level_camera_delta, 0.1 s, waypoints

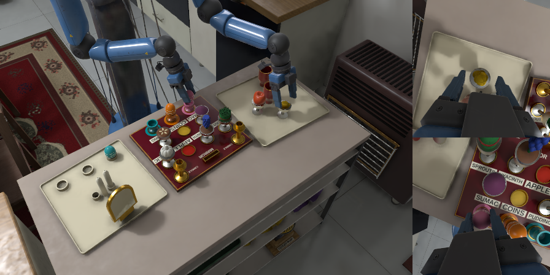R -88 939 999, 32 94 -14, -37 -1 -93, 39. L 284 935 965, 21 94 -27, -78 0 -62, 70. Base. Camera 1029, -2 77 64, 100 2 0

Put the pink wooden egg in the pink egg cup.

R499513500499500498496 L500528500500501500500 B500500500
